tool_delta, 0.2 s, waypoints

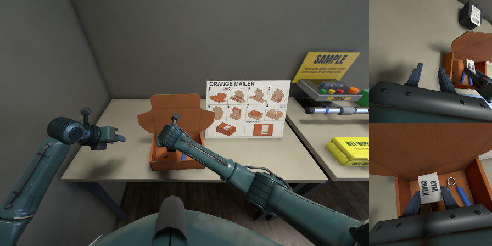R -53 512 421, -3 83 56, 100 0 6, 49. L -269 448 381, 20 82 54, 97 -23 0, 40. Base. Head -4 43. Camera 609, 0 68 73, 100 0 0

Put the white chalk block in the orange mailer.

R471498558501500500498 L500501500 B500500500 E503499
